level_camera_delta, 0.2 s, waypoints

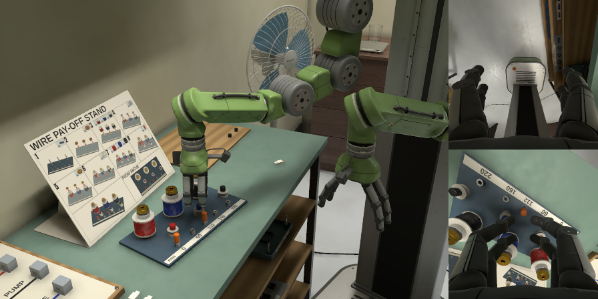R -90 658 1037, 0 100 0, -3 0 -100, 24, tips 19 -20 146, 18 20 146, -18 19 146, -18 -20 147. L 283 623 914, 0 100 0, -74 0 67, 126, tips 18 74 147, 18 -74 147, -18 -74 147, -18 74 147. Base. Camera 748, -1 45 89, 100 3 0

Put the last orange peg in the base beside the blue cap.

R498497498500501500502t500497500i500503500m500504500r500497500 L500500500 B500500500
